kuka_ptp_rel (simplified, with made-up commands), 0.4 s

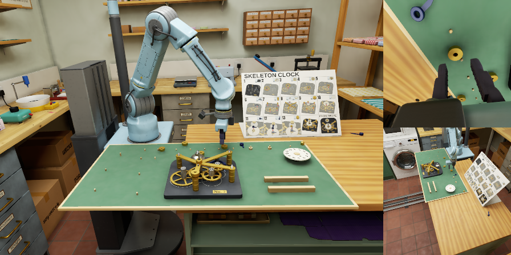R joints 50 29 30 122 -36 41 -1, 434 -186 54, 0 0 -100, -19 -98 0, 35. Torso joints 522. Base. Camera 364 -1122 482, -6 92 -38, 100 4 -5

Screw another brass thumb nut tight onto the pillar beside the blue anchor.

PTP_REL {A1 0.10, A2 0.61, A3 0.26, A4 0.14, A5 -0.48, A6 -0.46, A7 -1.58}
